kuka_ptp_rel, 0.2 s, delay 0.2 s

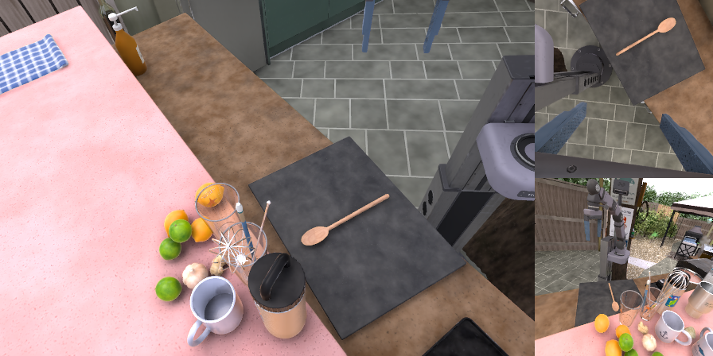R joints 104 17 52 0 111 -101, -36 -380 435, 0 0 -100, -5 -100 0, 120. Torso joints 879. Camera 677 -540 928, -56 -14 -81, -11 99 -10

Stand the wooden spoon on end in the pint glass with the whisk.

PTP_REL {A1 -4.35, A2 0.95, A3 4.73, A4 -0.11, A5 -5.54, A6 10.05}
GRIP(111.8)
